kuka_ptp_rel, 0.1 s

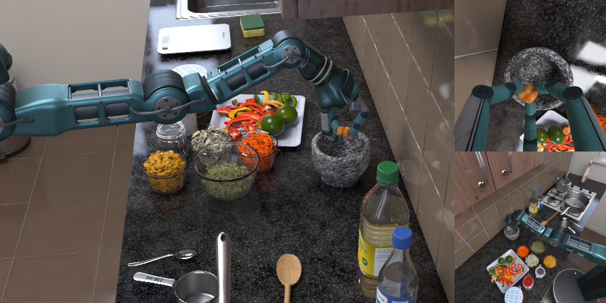R joints 36 79 34 -11 -62 -159, 648 -431 1031, 20 -9 -98, -56 81 -19, 25, tips 0 -22 152, 16 9 152, -20 12 153. Torso joints 573. Camera -477 -1213 1951, 57 58 -58, 68 -73 -6

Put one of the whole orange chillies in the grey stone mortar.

PTP_REL {A1 0.22, A2 -0.37, A3 -0.82, A4 0.99, A5 1.09, A6 -0.35}
GRIP(9.8)
